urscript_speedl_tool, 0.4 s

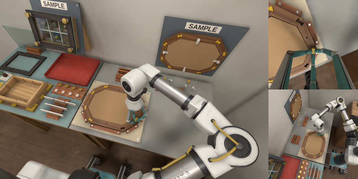R 11 687 251, 4 99 -16, 37 -16 -92, 6, tips 0 -9 199, 9 5 199, -8 4 199. Base. Camera 1583, 1 84 55, 100 -1 0

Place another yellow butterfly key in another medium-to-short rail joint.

speedl(in_tool([-0.001, -0.001, 0.014, 0.00, 0.00, 0.00]), a=5)
rq_move(255)
set_thumb([0.000, 0.000, 0.000])
set_index([0.000, 0.000, 0.000])
set_middle([0.000, 0.000, 0.000])
set_base([0.000, 0.000, 0.000])
